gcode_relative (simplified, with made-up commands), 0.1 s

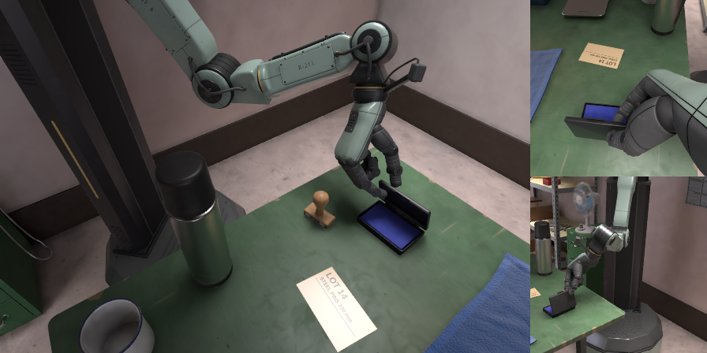R 667 -197 82, 60 -18 -78, -71 -57 -41, 4, tips 20 39 148, 21 73 150, 8 52 88, -13 48 79. Camera 554 -683 550, -19 70 -69, 98 21 -6

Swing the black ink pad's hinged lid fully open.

G91 G1 X0.0 Y-0.1 Z-0.7 A0.0 B-0.2 C-0.1 S4.4
